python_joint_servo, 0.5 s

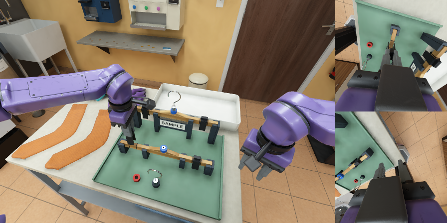R joints 152 46 41 128 99 85 -117, 382 -182 179, 0 0 -100, -50 -87 0, 39. L joints 123 52 62 110 78 99 -71, 472 209 156, 0 0 -100, 100 -6 0, 11. Torso joints 766. Base. Camera 131 13 606, 71 12 -69, 16 -99 0
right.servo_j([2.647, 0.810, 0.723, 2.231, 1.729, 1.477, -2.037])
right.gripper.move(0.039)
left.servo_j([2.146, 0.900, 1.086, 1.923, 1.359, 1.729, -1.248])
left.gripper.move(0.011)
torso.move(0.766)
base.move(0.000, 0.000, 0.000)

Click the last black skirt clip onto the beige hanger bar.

right.servo_j([2.646, 0.810, 0.723, 2.230, 1.730, 1.477, -2.038])
left.servo_j([2.115, 0.891, 1.077, 1.920, 1.352, 1.690, -1.269])
left.gripper.move(0.000)
